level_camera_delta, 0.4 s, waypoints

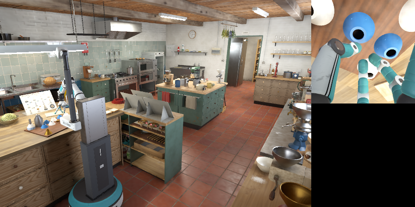R -1200 866 2453, 0 100 0, -67 0 74, 20, tips 0 -18 147, 113 -37 129, 11 14 147, -10 14 147, -112 -37 129. Base. Camera 975, 0 30 96, 100 0 0

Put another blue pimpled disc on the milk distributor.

R500559498501500500499i500500500m500499499r500500500l500501500 B500500500
